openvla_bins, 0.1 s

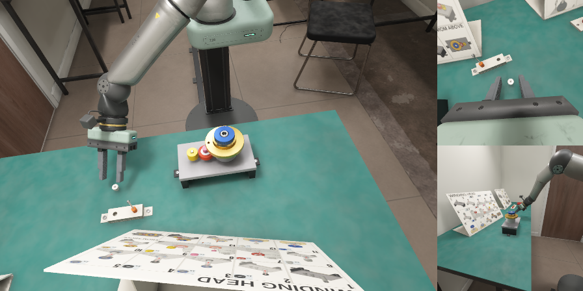R -275 78 703, -9 98 15, -98 -12 17, 37. Base. Camera 643, -6 -60 -80

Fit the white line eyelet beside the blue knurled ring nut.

128 133 132 128 128 128 59 128 128 128
